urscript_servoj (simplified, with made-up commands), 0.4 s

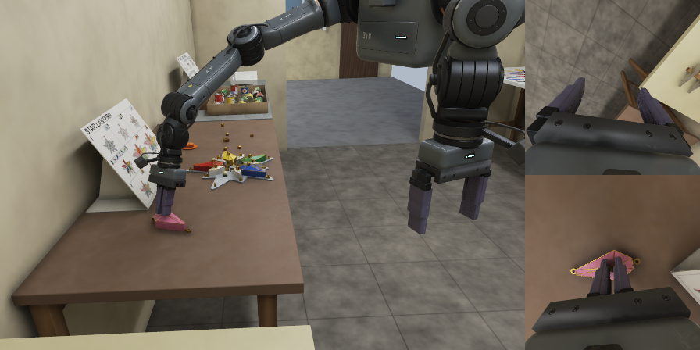R joints 73 12 -116 40 -38 10 -87, 675 -147 48, 27 20 -94, 59 -81 0, 12. L joints -4 108 -17 129 -62 1 37, 300 450 244, 0 0 -100, 100 0 0, 94. Torso joints 666. Base. Camera 742 837 545, -32 -86 -39, -93 36 -4
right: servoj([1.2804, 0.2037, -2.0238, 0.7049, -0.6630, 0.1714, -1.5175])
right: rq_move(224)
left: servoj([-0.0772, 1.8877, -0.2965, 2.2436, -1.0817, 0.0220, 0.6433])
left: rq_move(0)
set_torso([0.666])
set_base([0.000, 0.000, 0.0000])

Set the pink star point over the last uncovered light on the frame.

right: servoj([1.4183, 0.3620, -1.9823, 1.0229, -0.7523, 0.0544, -1.3982])
right: rq_move(255)
left: servoj([-0.0778, 1.8871, -0.2975, 2.2448, -1.0809, 0.0206, 0.6439])
